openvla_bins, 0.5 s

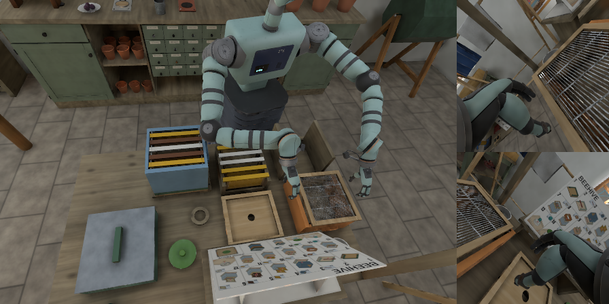R 238 143 880, -6 63 77, 25 76 -60, 56, tips 12 5 105, 18 74 105, 4 74 106. L 550 153 973, -8 56 82, -21 -82 54, 56, tips 13 -5 104, 18 -74 105, 4 -74 105. Base. Camera 985, 8 -56 -82

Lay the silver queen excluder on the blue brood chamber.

178 146 166 142 143 156 179 128 128 128 128 128 128 128 128 128 129 128 128 128 128 128 177 128 128 128 128 128 128 128 128 128 128 128 128
